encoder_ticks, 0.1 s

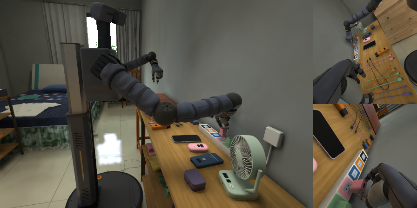R joints 53 39 -39 64 88 -72 -93, 663 -284 96, 41 1 -91, -1 100 0, 13, tips 16 32 123, 14 73 125, 7 45 63, -10 43 56, -22 41 51. L joints 48 76 -29 120 112 -81 -31, 400 271 272, 0 0 -100, -29 96 0, 28, tips 16 -17 124, 15 -76 126, 6 -43 74, -10 -41 65, -22 -39 59. Torso joints 677. Base. Camera 139 -950 442, 21 94 -28, 98 -21 3
2649,2490,1609,2772,3054,1231,993,13,16,32,123,14,73,125,7,45,63,-10,43,56,-22,41,51,2597,2908,1719,3413,3317,1130,1693,28,16,-17,124,15,-76,126,6,-43,74,-10,-41,65,-22,-39,59,677,0,0,2048

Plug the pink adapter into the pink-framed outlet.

2649,2490,1609,2772,3054,1230,993,0,19,70,102,27,14,90,7,45,63,-10,43,56,-22,41,51,2597,2908,1719,3413,3316,1131,1692,28,16,-17,124,16,-76,125,6,-44,74,-10,-41,65,-21,-39,59,677,0,0,2048
